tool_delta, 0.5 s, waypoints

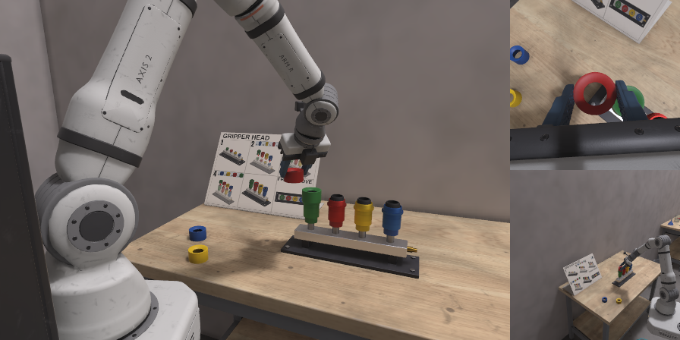R 96 207 860, -18 78 60, 96 -1 30, 50. Camera 432, 0 23 97, 100 2 0

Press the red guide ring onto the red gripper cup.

R456592475502500496490
